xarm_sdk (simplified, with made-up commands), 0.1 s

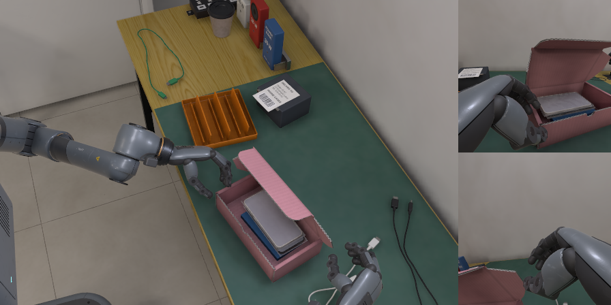R 749 -190 925, 5 90 -43, 95 8 29, 21, tips 17 28 123, 25 65 125, 6 66 125, -14 66 120. L 567 87 847, 33 -60 -73, -94 -28 -20, 33, tips 17 -22 124, 26 -72 124, 6 -72 125, -15 -72 121. Base. Camera 402 -571 1861, 17 58 -79, 96 -28 0
right.set_servo_cartesian([749.1, -190.3, 924.8, 146.5, -58.9, 124.5])
right.set_gripper_position(187)
right.move_thumb(16.6, 27.7, 123.4)
right.move_index(25.2, 65.2, 124.7)
right.move_middle(5.6, 65.5, 124.7)
right.move_ring(-14.3, 66.1, 120.5)
left.set_servo_cartesian([567.1, 87.5, 846.9, -164.4, -40.9, -83.8])
left.set_gripper_position(293)
left.move_thumb(16.9, -22.2, 123.6)
left.move_index(25.8, -71.5, 124.4)
left.move_middle(5.6, -72.0, 124.6)
left.move_ring(-14.8, -72.2, 120.7)
base.move(0.0, 0.0, 0.0)

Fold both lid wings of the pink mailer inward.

right.set_servo_cartesian([747.0, -180.3, 923.6, 146.7, -59.0, 124.4])
right.set_gripper_position(179)
right.move_thumb(16.7, 28.3, 123.4)
right.move_index(25.3, 64.5, 124.1)
right.move_middle(5.6, 64.5, 124.7)
right.move_ring(-14.3, 65.1, 120.5)
left.set_servo_cartesian([567.1, 87.4, 846.9, -164.5, -40.9, -83.8])
left.move_thumb(16.9, -22.2, 123.8)
left.move_index(25.8, -71.6, 124.3)
left.move_middle(5.6, -72.0, 124.9)
left.move_ring(-14.4, -72.3, 120.6)
